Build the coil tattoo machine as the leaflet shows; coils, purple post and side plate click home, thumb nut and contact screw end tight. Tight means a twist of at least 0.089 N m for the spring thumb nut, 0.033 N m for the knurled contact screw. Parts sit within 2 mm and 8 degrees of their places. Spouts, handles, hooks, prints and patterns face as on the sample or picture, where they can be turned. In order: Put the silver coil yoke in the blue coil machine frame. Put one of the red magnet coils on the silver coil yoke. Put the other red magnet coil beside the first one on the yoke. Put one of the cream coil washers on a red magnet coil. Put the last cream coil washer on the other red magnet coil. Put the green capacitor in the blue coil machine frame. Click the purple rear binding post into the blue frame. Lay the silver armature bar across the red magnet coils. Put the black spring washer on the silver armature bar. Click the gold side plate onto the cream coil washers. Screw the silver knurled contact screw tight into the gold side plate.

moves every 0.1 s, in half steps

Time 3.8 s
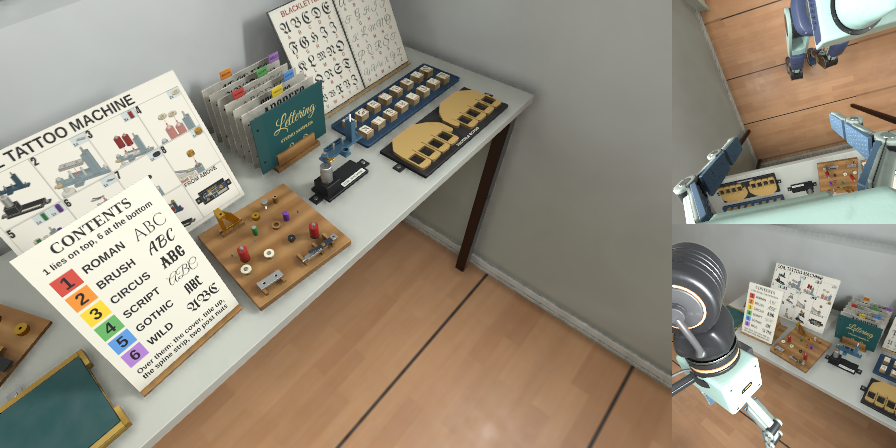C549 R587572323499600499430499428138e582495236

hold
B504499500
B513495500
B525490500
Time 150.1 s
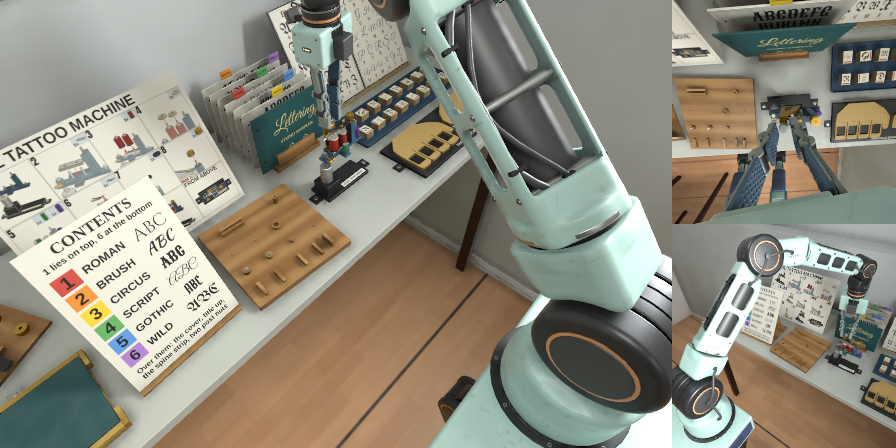C549 R490621424500600499547501589022e514525343

R499500498500392500500
R499500498500392500500
R500500500500394500500
R500500500500394500500
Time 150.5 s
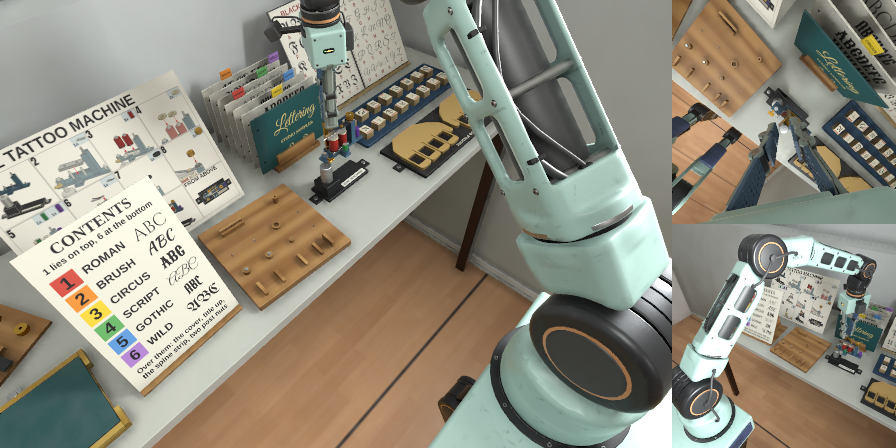C549 R489620423500600500467500595022e519523345

R500500500499394498500
R500500500499394498500
R500500500500394500500
R502500499498394501500
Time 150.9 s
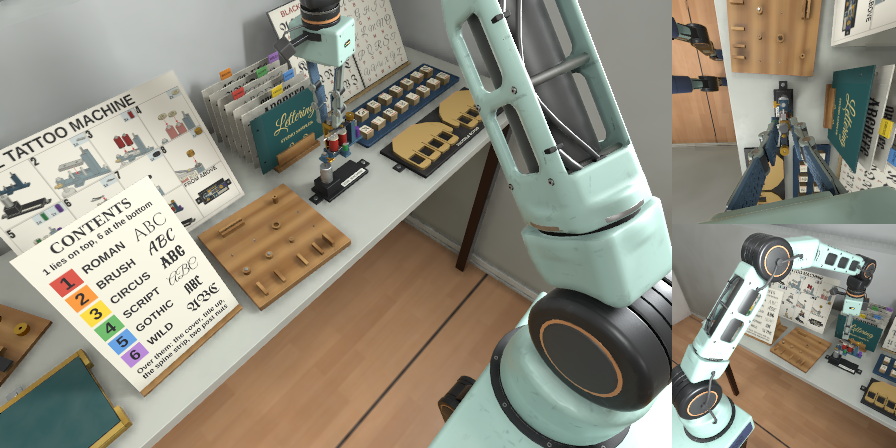C549 R489621423500600500409500542022e523522347

R500498500500394500500
R501500502500394500500
R500500500500394500500
R500500500499392498500
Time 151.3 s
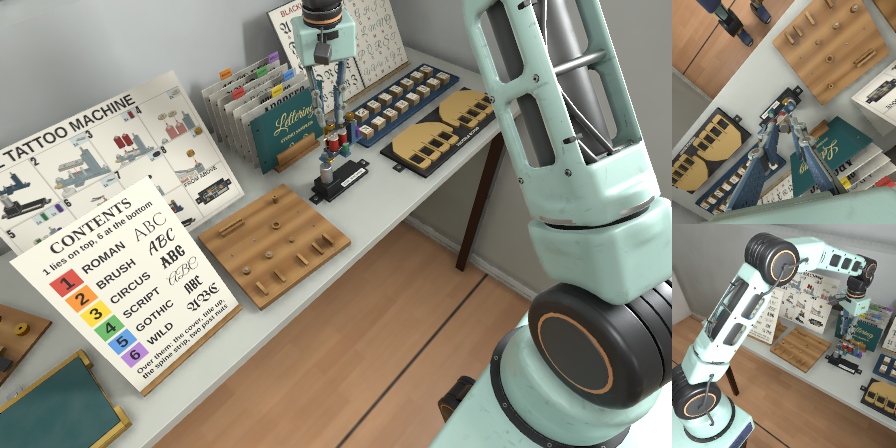C549 R490620423499600500403499474022e529521349

R500500500499394498500
R500500500500394500500
R501500502500392500500
R500500500500392500500e528506517
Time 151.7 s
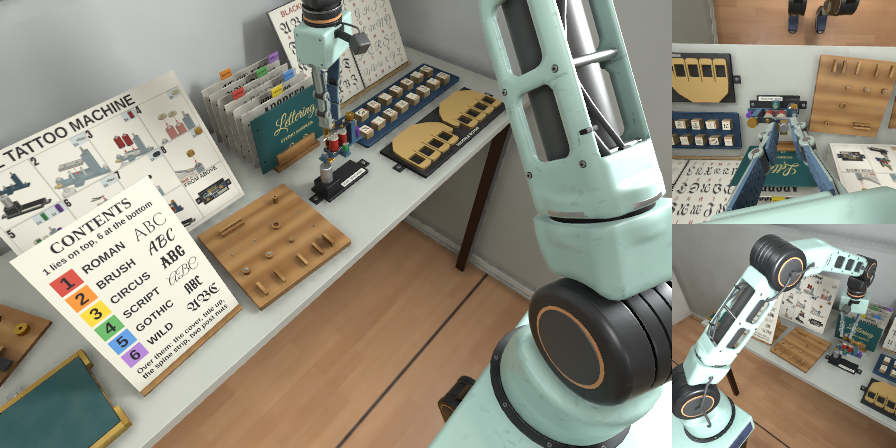C549 R490620423499600499452499412022e533522352

R500502500500394500500
R500502500499394498500
R500500500499392498500
R498500501500394500500
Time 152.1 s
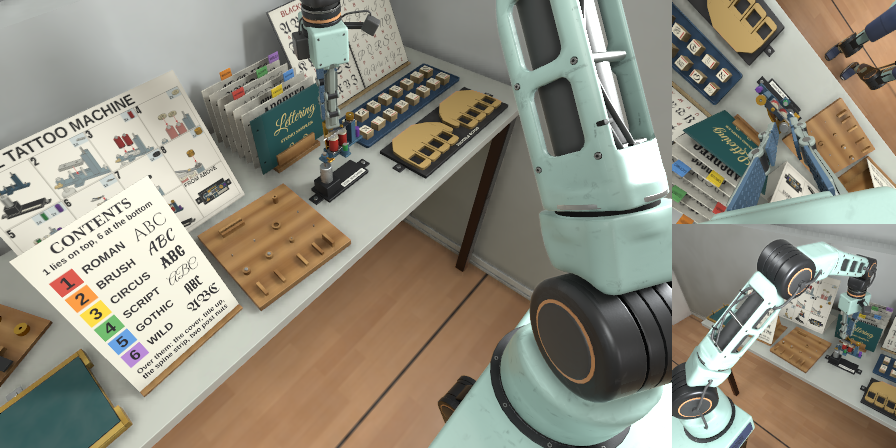C549 R490620423500600499540499408022e538524355

R500500500500394500500
R500500500500394500500
R500500500500402500500
R500500500500438500500
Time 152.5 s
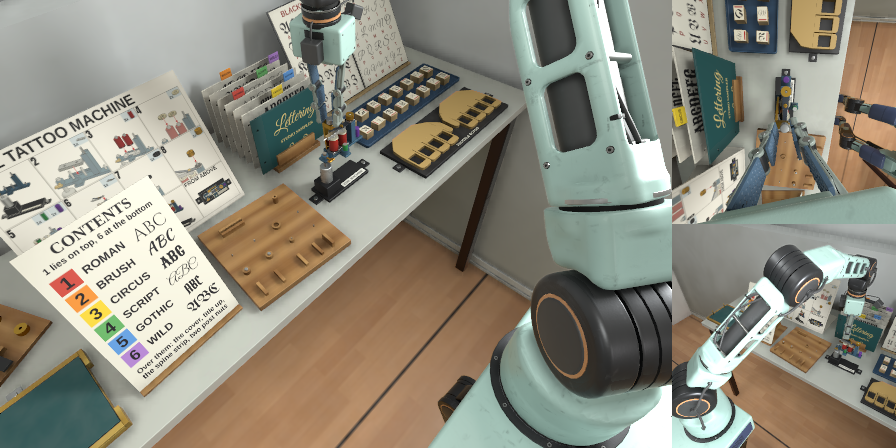C549 R490620423499600499593500463022e543525358

R500500500500478500500
hold
R500500500500500500478
hold
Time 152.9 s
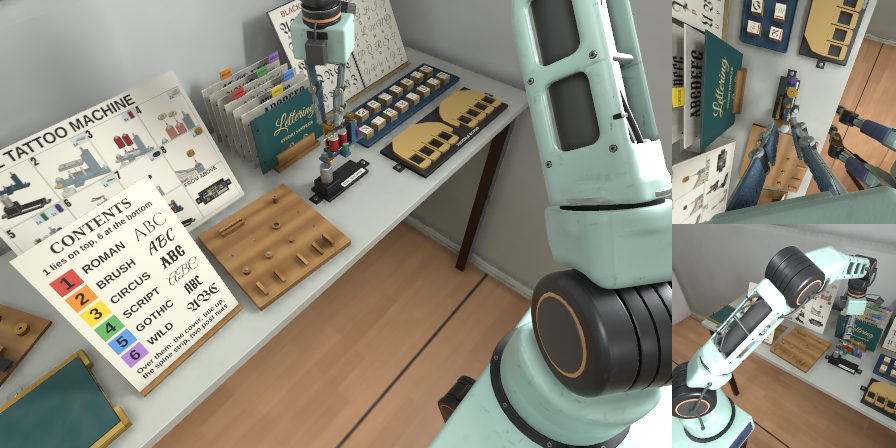C549 R490620423500600499596500472022e543526358

hold
hold
hold
hold
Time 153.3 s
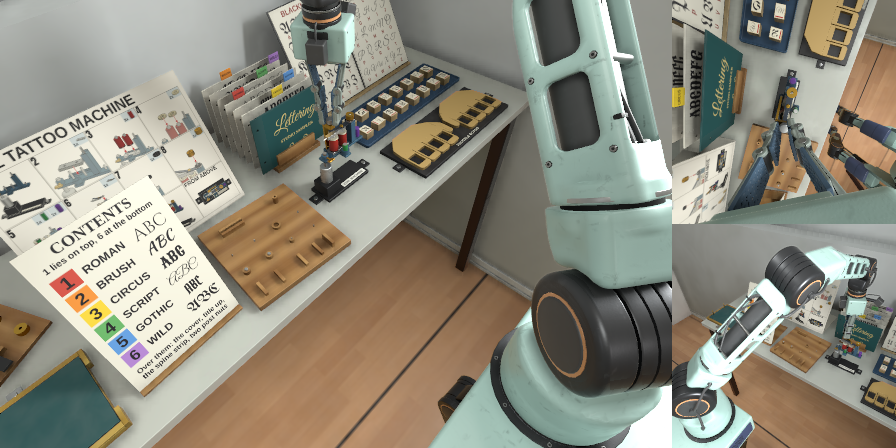C549 R490620423500600499596500472013e543526358

hold
hold
R500500500500544500500
R500500500500588500500
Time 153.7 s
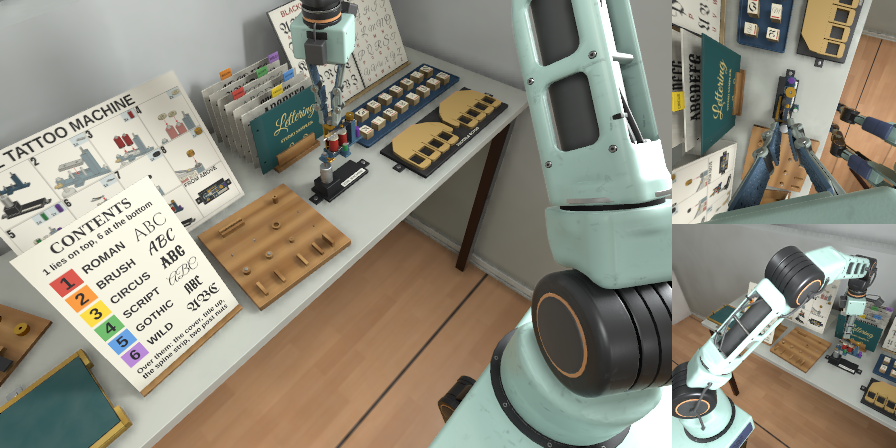C549 R490620423499600499592500460013e542525358

R500500500500606500500
R500500500500606500500
R500500500500606500500
R500500500500606500500
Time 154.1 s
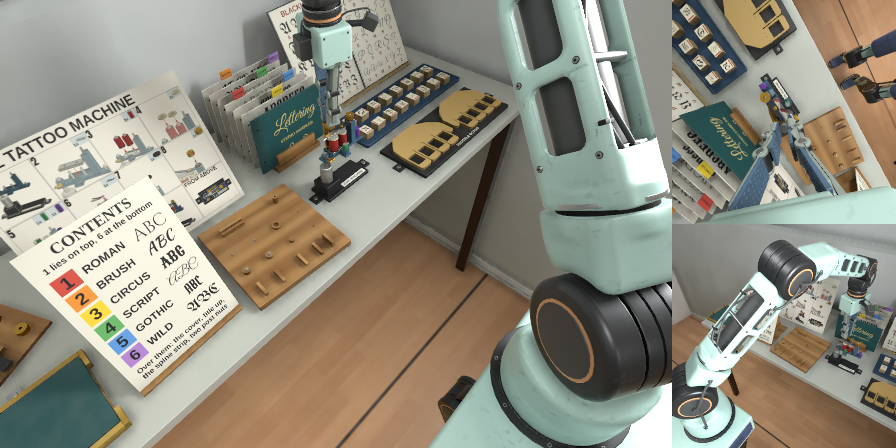C549 R490620423499600499536499407013e538523355

R500500500500608500500
R500500500501608502500
R500500500501606502500
R498500501500606500500
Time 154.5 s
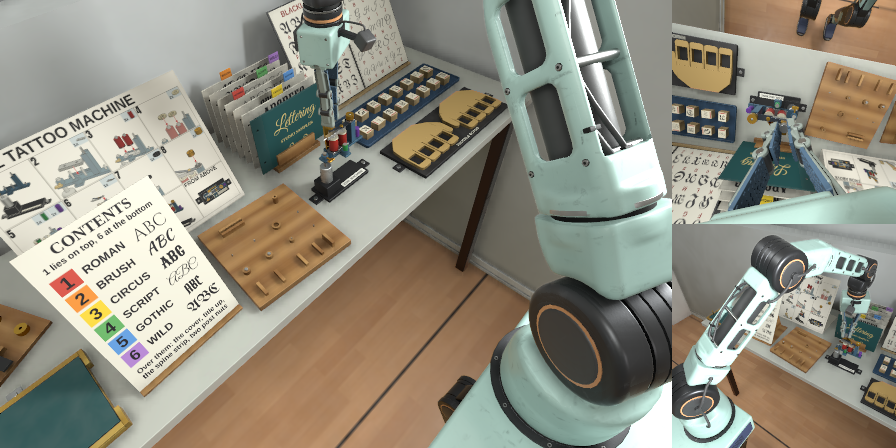C549 R490620423499600499457499410013e533522352

R498500501500608500500
R500500500500608500500
R500500500500606500500
R498500501500606500500
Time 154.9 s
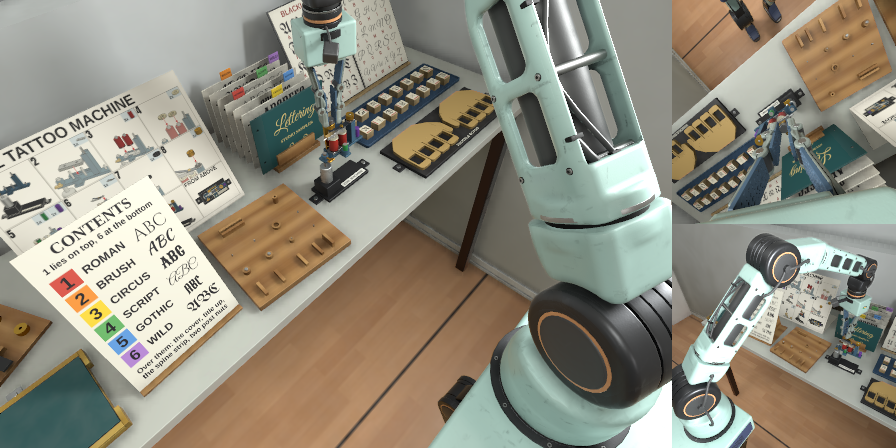C549 R490620423499600499405499468013e528522349

R500500500502608499500e483498492
R500500500502608499500
R500500500501606502500
R500500500500606500500
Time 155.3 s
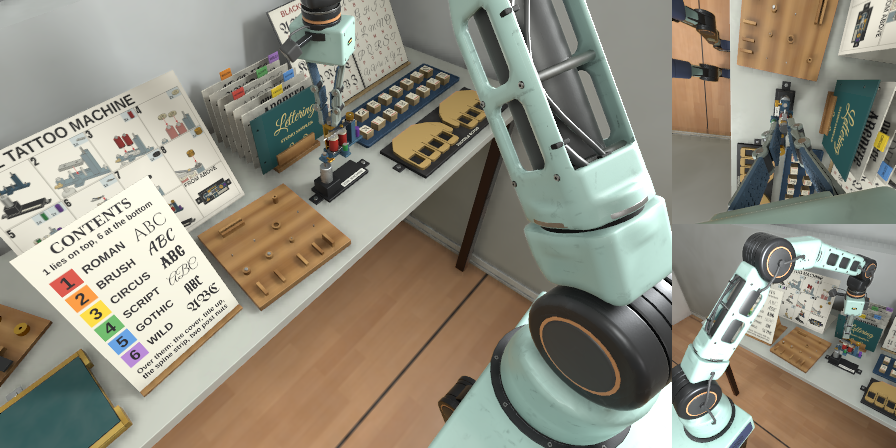C549 R490621423500600500408500538013e524522347

R500500500500606500500
R500500500500606500500
R500500500502606499500
R500500500502606499500
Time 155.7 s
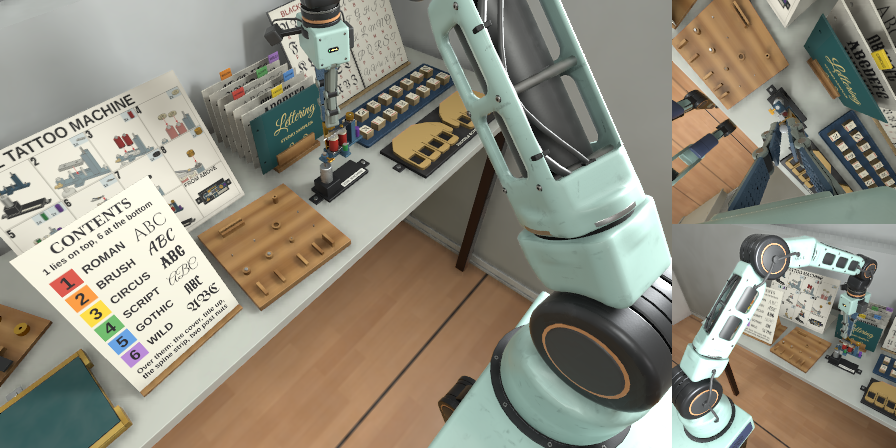C549 R489621423500600499473501596013e519523345

R500500500500608500500
R500500500500608500500
R500500500502606499500
R500500500502606499500
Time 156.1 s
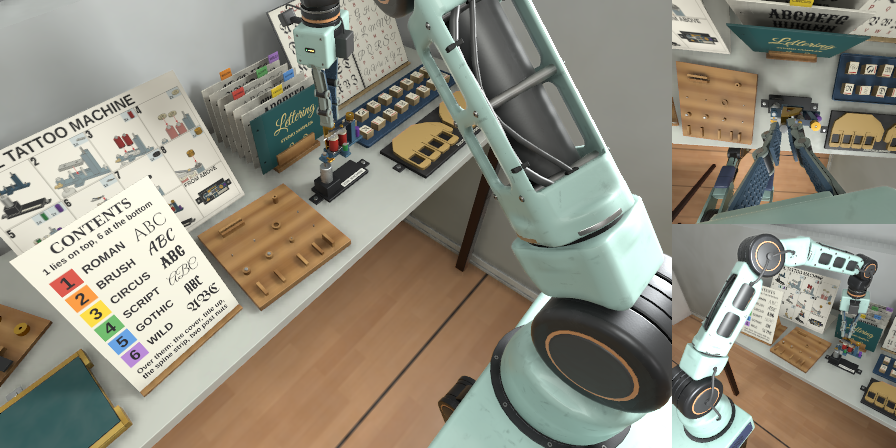C549 R489621423500600499551501586013e513525343

R500500500500608500500
R500500500500600500500
R500500500502562499500
R500500500502520499510
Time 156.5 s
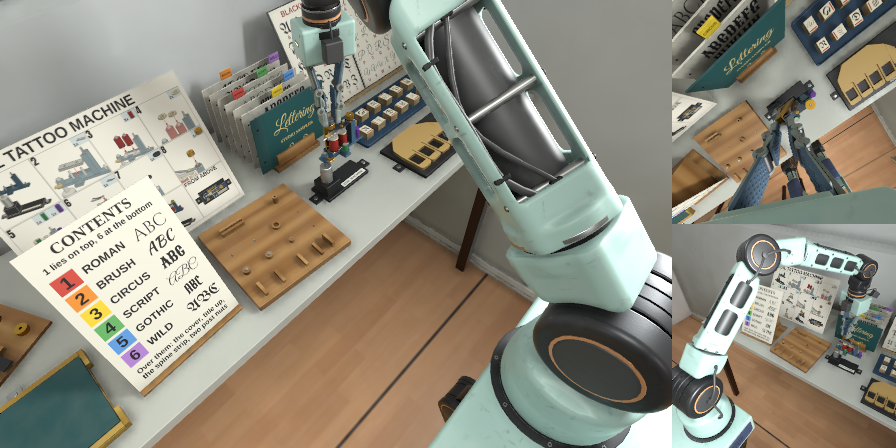C549 R490621424500600498592501538013e509527342

R500500500500502500509
hold
hold
hold
hold
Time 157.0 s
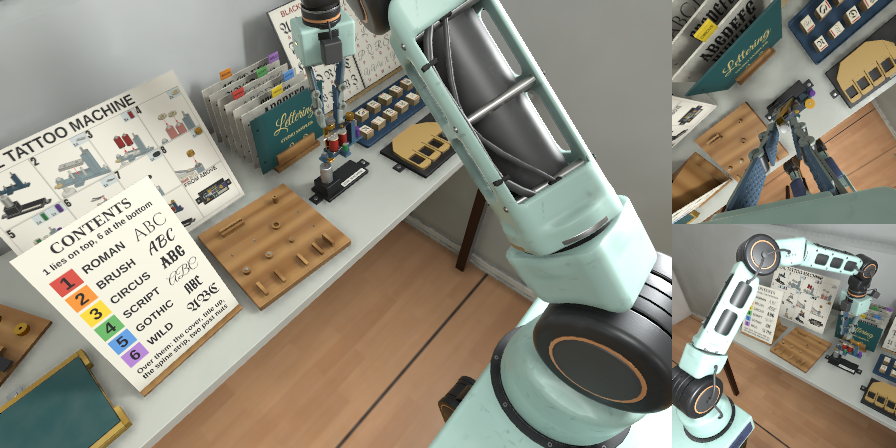C549 R489621424500600499594501535022e509527342

R500500500500454500500
R500500500500410500500
R502500499500394500500
R500500500500394500500
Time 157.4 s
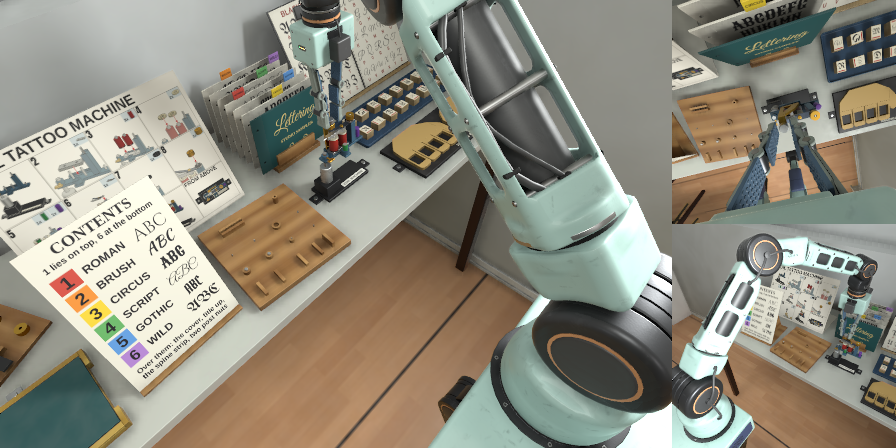C549 R490621423500600499563501577022e512525343

R500500500500392500500
R500500500500394500500
R499500498500394500500
R500500500500394500500
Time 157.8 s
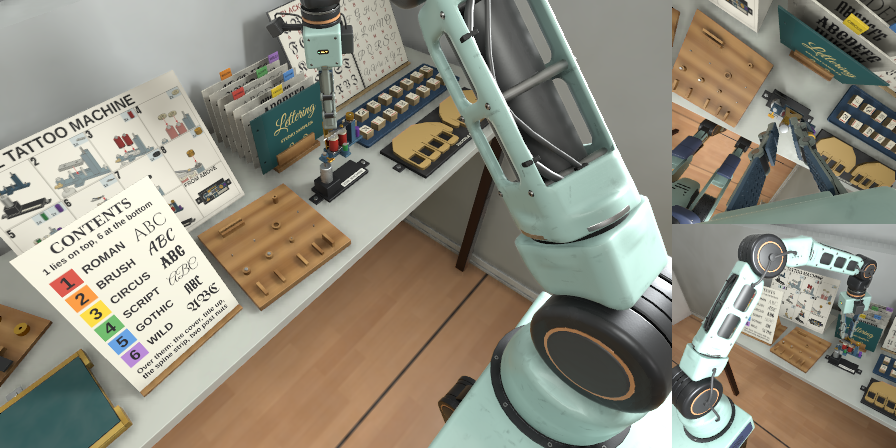C549 R489621423500600500488501599022e517523345

R500500500500392500500
R500500500500392500500
R500500500500394500500
R500500500499394498500
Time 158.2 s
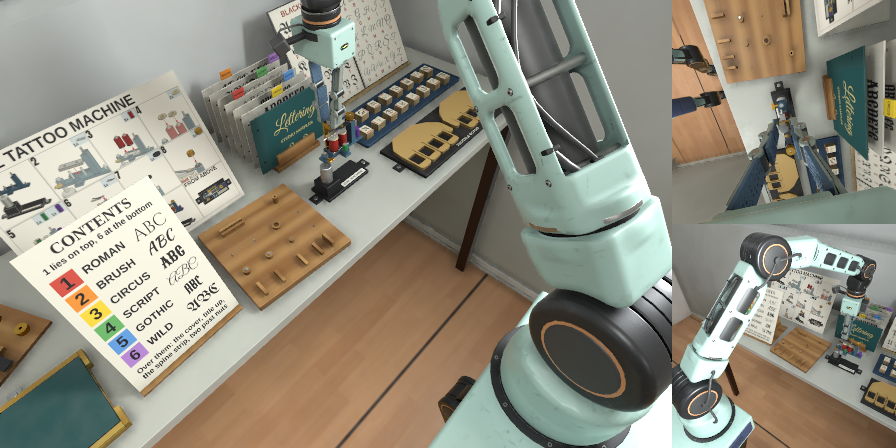C549 R490621423500600500420500560022e522522346

R500500500499394498500
R500500500500394500500
R500500500500394500500
R500498500500394500500
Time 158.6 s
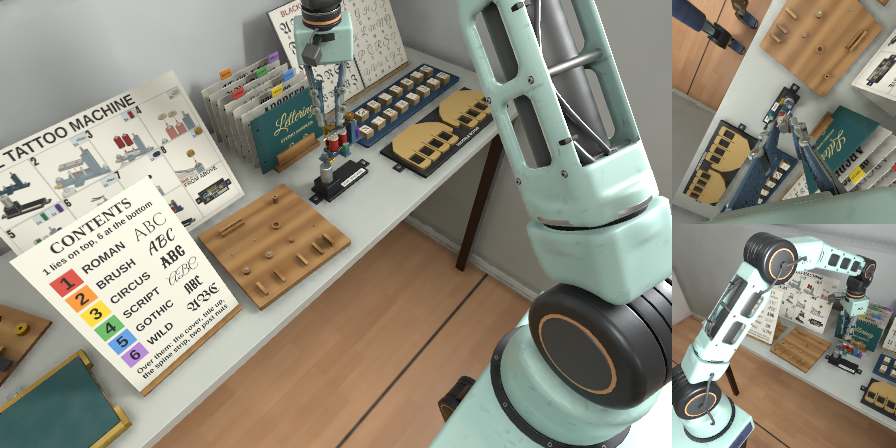C549 R490621423500600500401500484022e527521349

R500500500499394498500
R503500501499394498500
R500500500498392501500
R500500500498394501500
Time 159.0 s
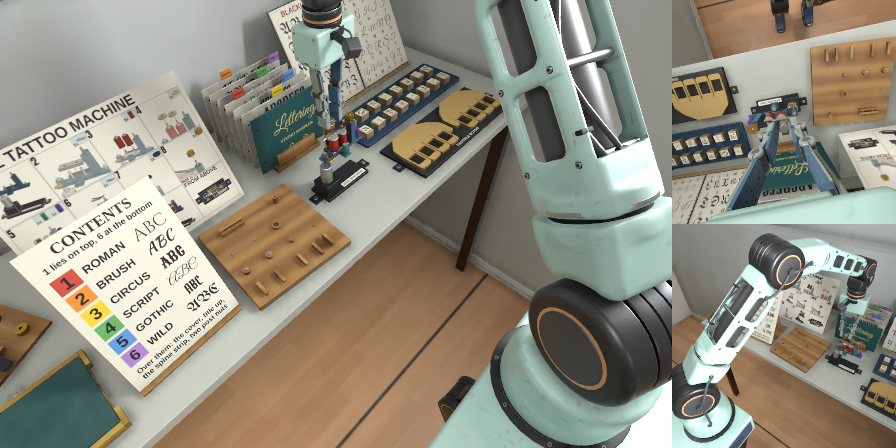C549 R490621423499600499444499417022e532522351

R500500500500394500500e527506516
R500500500500394500500
R500500500500394500500
R500502500500394500500
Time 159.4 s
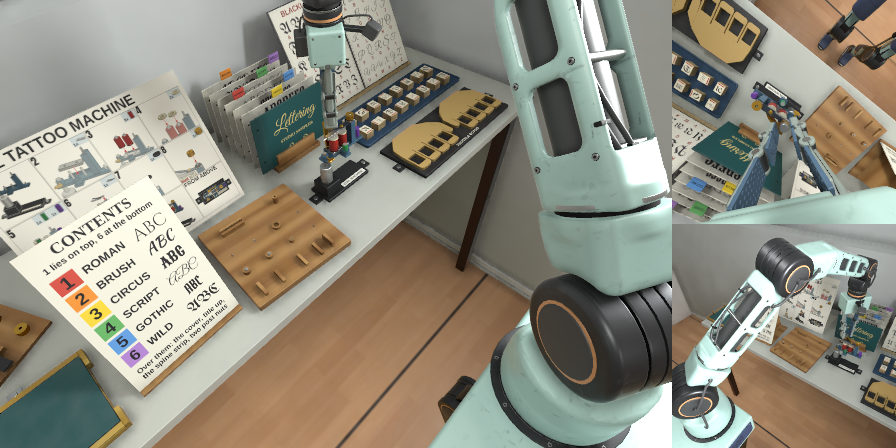C549 R490620423499600499520499402022e537523354

R500502500500394500500
R500500500500394500500
R500500500500392500500
R500500500500400500500
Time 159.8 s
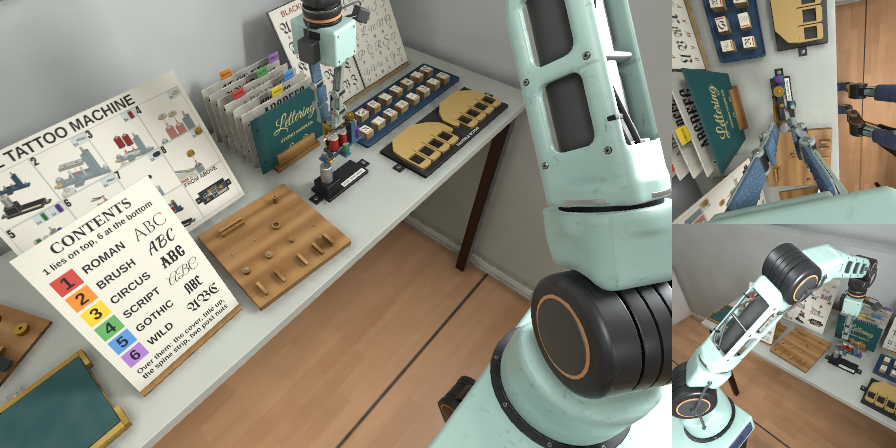C549 R490620423499600498585500447022e542525357

R500500500500438500500
hold
hold
R500500500500500500478
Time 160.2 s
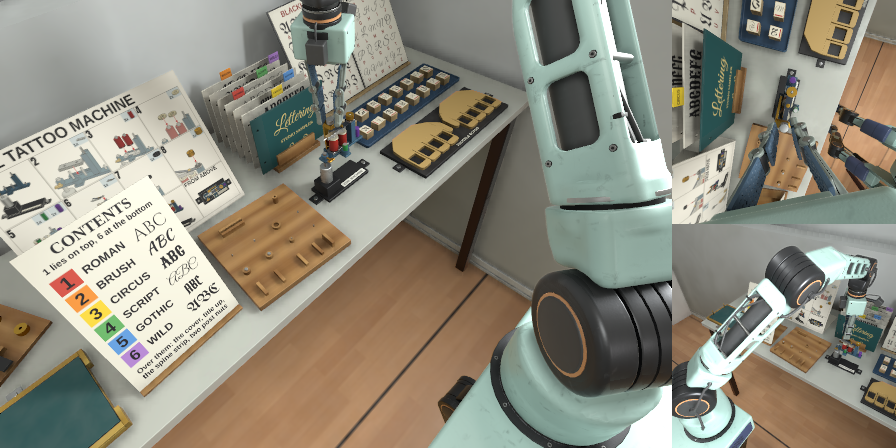C549 R490620423499600498596500472022e543526358

hold
hold
hold
hold
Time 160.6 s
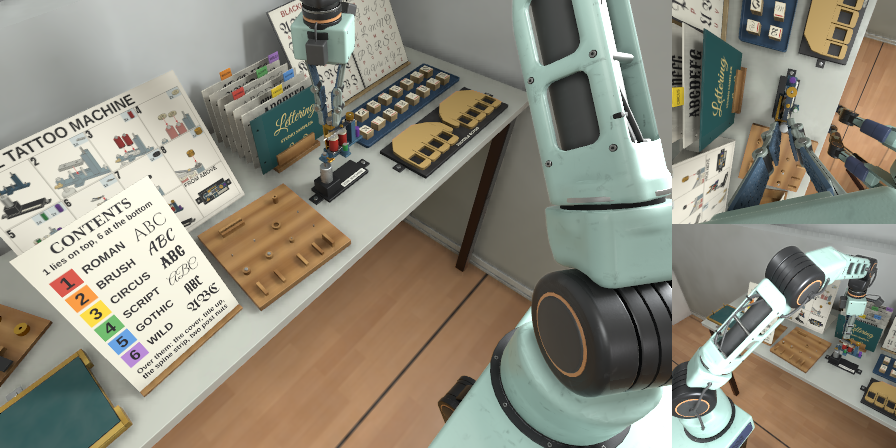C549 R490620423499600498596500472014e543526358

hold
hold
hold
R500500500500544500500
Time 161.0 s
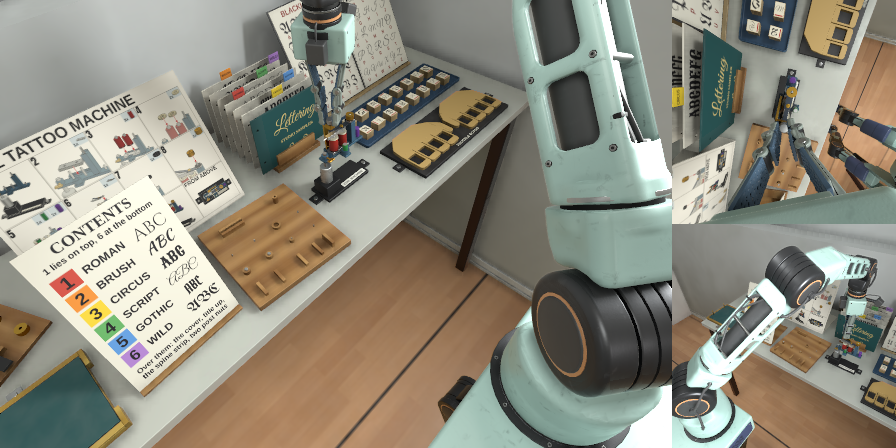C549 R490620423499600498596500472013e543526358

R500500500500590500500
R500500500500604500500
R500500500500606500500
R500500500500606500500
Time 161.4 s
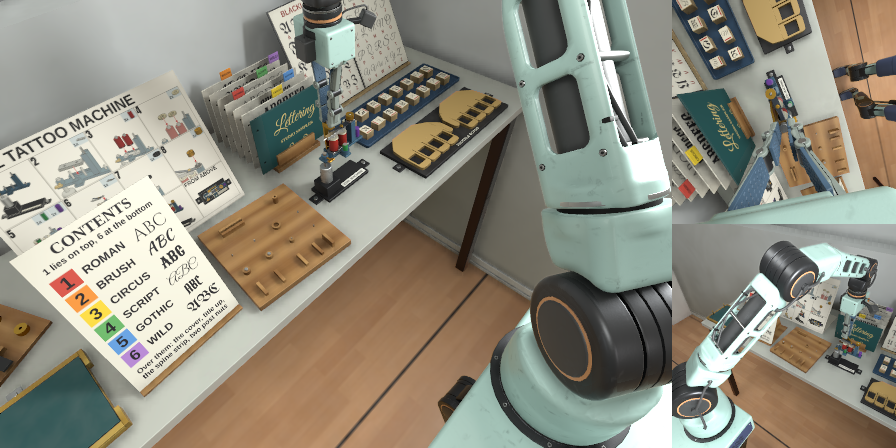C549 R490620423499600499553499415013e539524355

R500500500500608500500
R500500500500606500500
R500500500500606500500
R500500500500606500500
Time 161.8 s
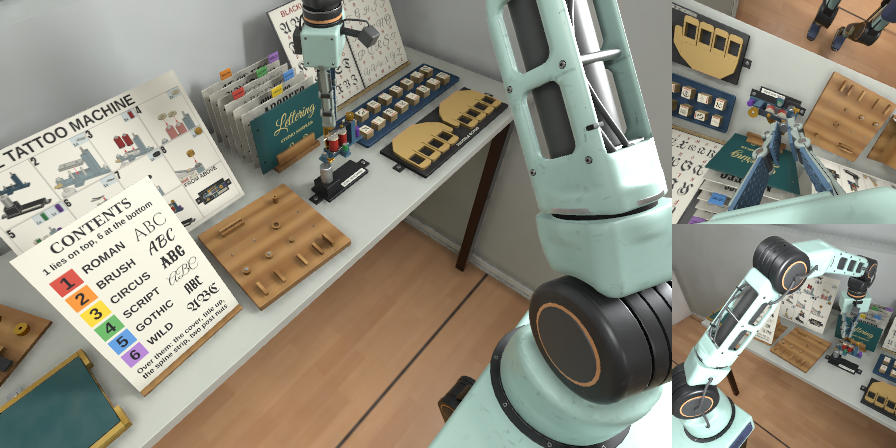C549 R490621423499600499485499401013e534522352

R500500500500606500500
R500500500500608500500e485496491
R500500500500608500500
R500500500500606500500
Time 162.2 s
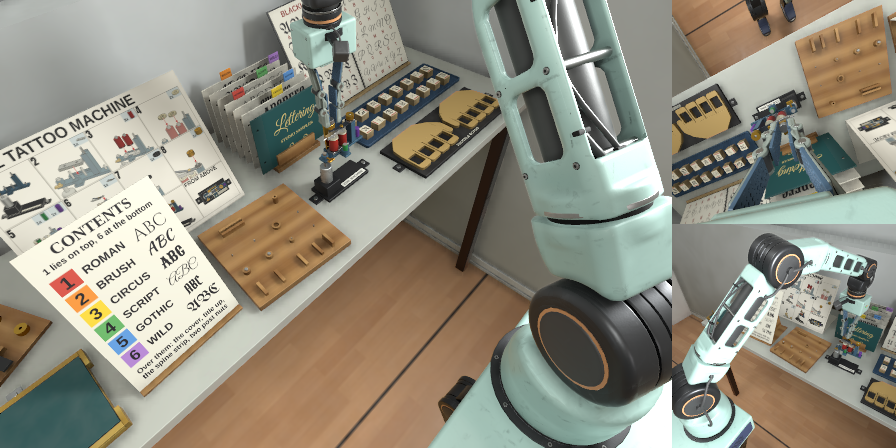C549 R490621423499600499413499450013e530522350

R500500500500608500500
R500500500500608500500
R500500500500606500500
R499500498502606499500
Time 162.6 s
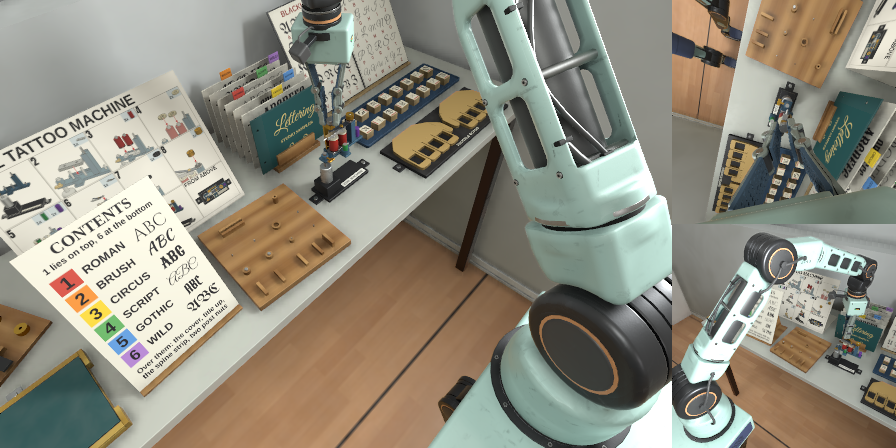C549 R490621423500600499402500519013e525522348

R499500498502606499500
R500500500501606502500
R500500500501608502500
R500500500500606500500
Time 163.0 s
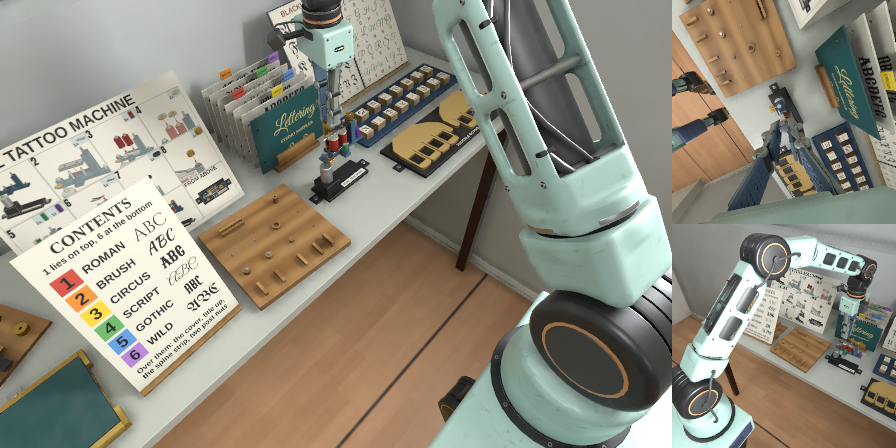C549 R490621423500600499454500589013e520522346

R500500500500606500500
R500500500500606500500
R500500500502608499500
R500500500502608499500
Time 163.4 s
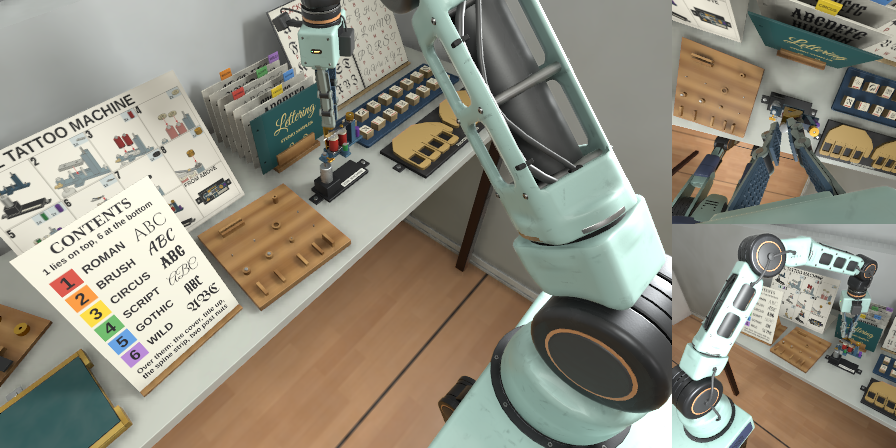C549 R490621423500600499533501594013e514524344

R500500500500606500500
R500500500500606500500
R500500500502598499500
R500500500502562499500
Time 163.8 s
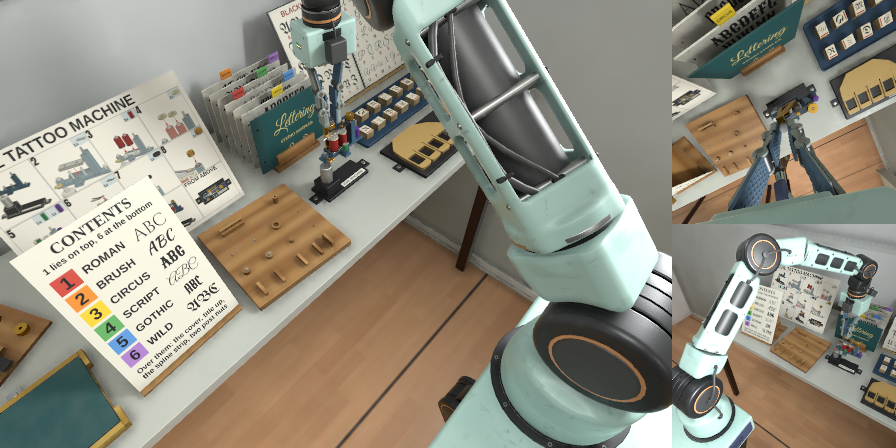C549 R490621423500600498586501551013e509526342

R500500500500522500510
R500500500500502500509
hold
hold
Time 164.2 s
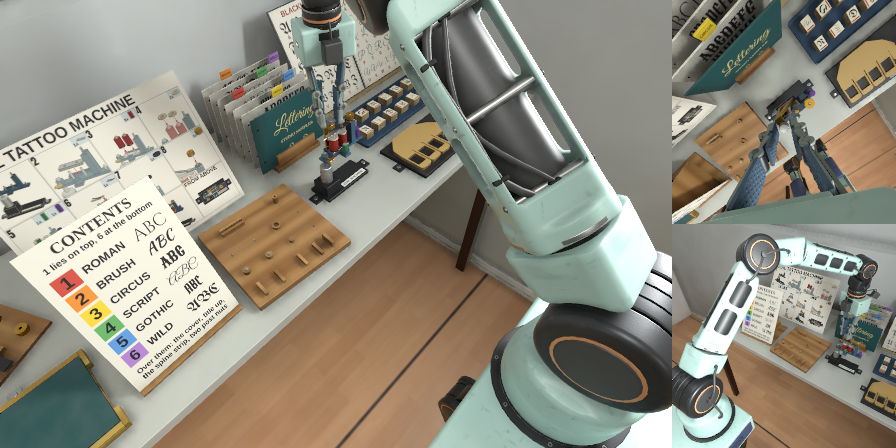C549 R490621423500600499594501535022e509527342

hold
hold
R500500500500456500500
R500500500500410500500
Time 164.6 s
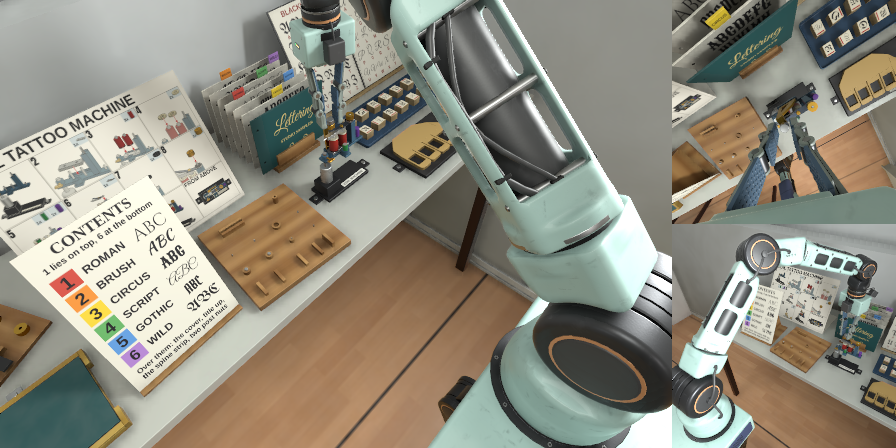C549 R489621423500600499588501547022e510526342

R501500502500394500500
R501502502500394500500
R500500500500392500500
R499498498500394500500
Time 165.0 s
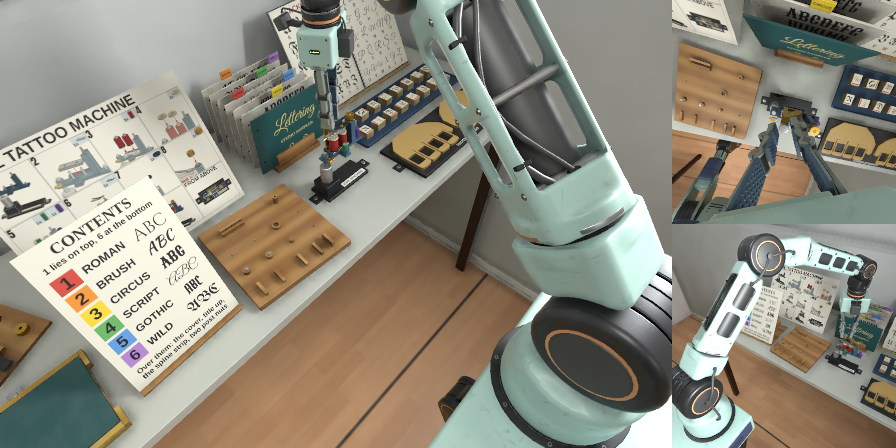C549 R490621423500600499517501598022e515524344

R500500500500394500500
R500502500500394500500
R500500500500394500500
R500498500500394500500
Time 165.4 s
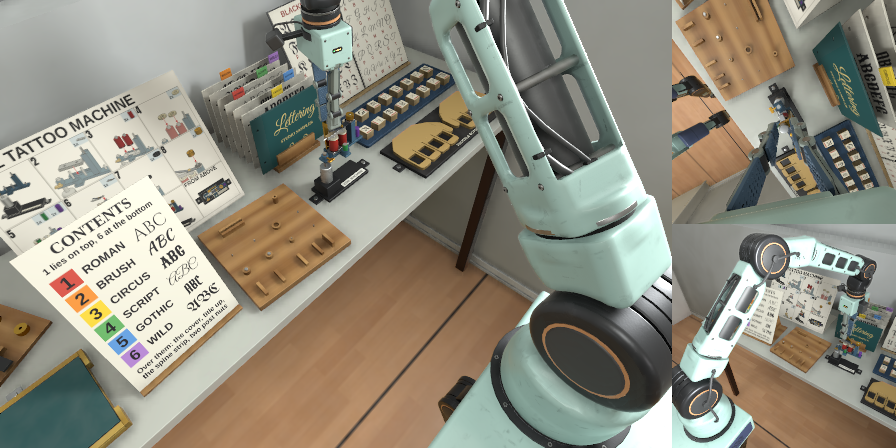C549 R490621423500600500441500581022e520522345

R500500500500396500500
R501500502500394500500
R500500500500392500500
R500500500500394500500
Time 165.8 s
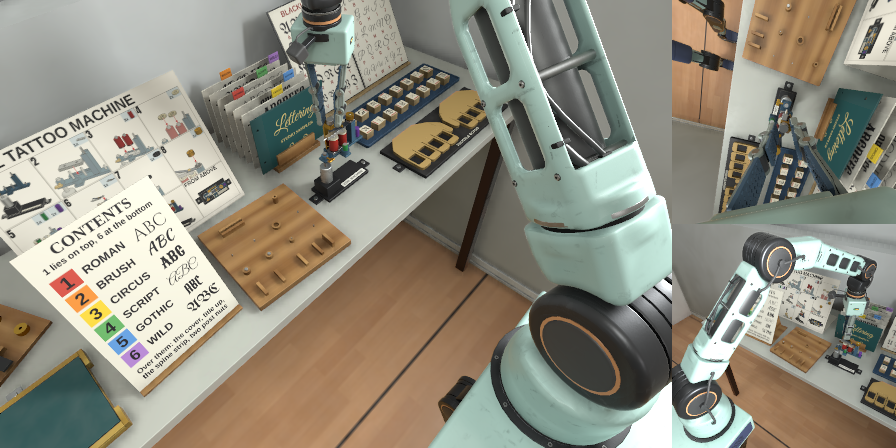C549 R489621423499600500401499514022e524522348

R500500500499392498500e529502515
R500500500499394498500
R501500502500394500500
R500500500500394500500
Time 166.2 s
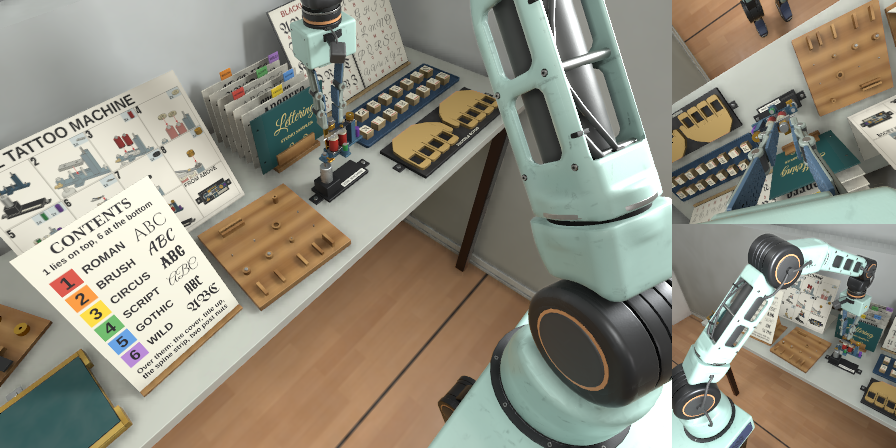C549 R490621423499600500421499438022e530522350

R500500500500394500500
R500500500500394500500
R500500500500394500500
R500500500499394498500
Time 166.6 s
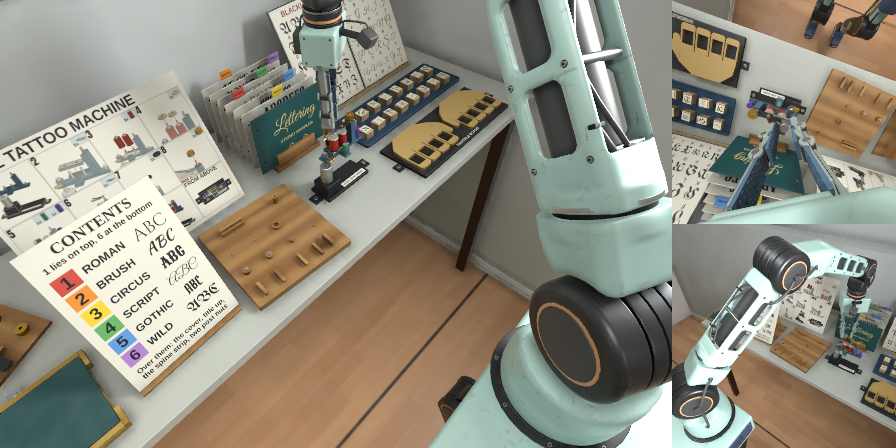C549 R490621423499600499490499401022e535522353

R500500500499394498500
R500502500500394500500
R500500500500392500500
R500500500500394500500
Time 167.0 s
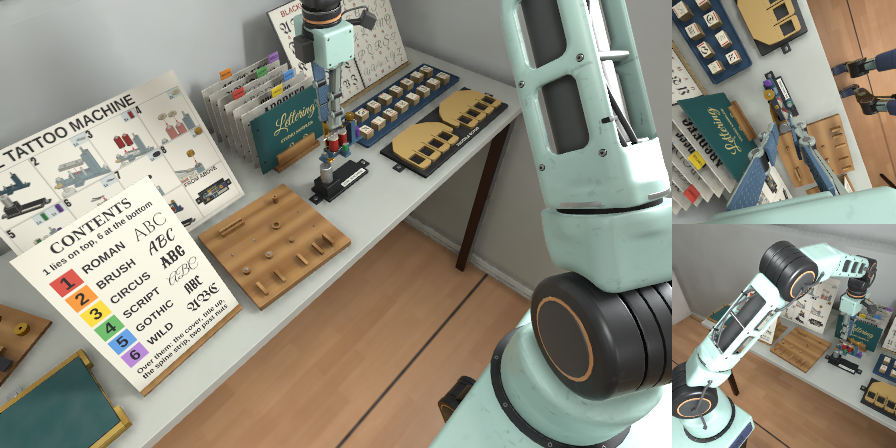C549 R490621423499600499565500424022e539524356

R500500500500394500500
R500502500499402498500
R500500500499440498500
R500500500500478500500
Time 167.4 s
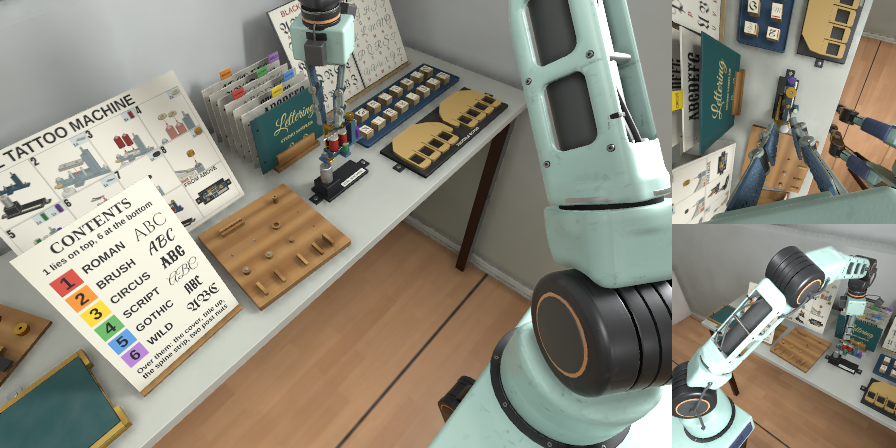C549 R490621423500600498596499471022e542526358

hold
R500500500500500500478
hold
hold
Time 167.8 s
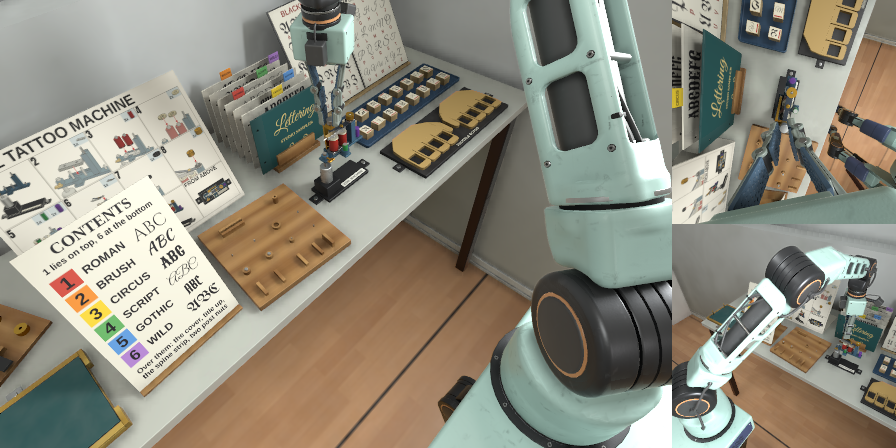C549 R490621423500600499596500472014e543526358

hold
hold
hold
hold
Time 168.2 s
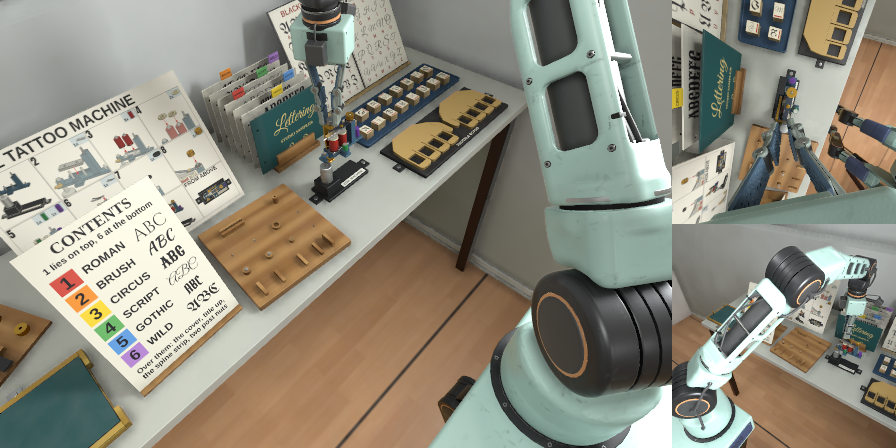C549 R490621423500600499596500472013e543526358

hold
R500500500501546502500
R500500500501590502500
R500500500500604500500
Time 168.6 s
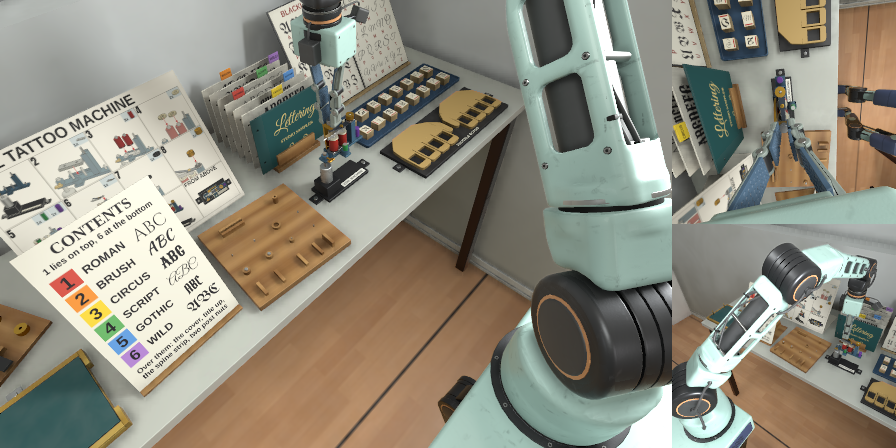C549 R490621423500600499575499434013e541525357

R500500500500606500500
R500500500501606502500
R500500500501606502500
R500500500500606500500
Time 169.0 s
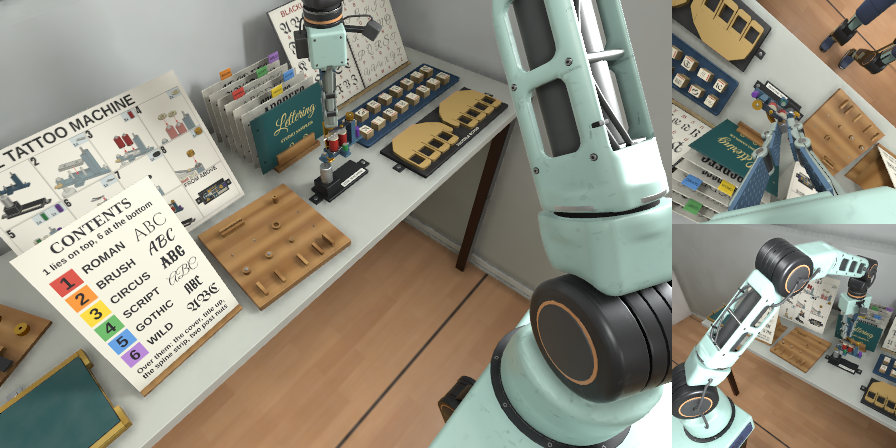C549 R490621423499600499505499400013e536523354

R500500500500606500500e485496491
R500500500500606500500
R500500500500606500500
R500500500502606499500
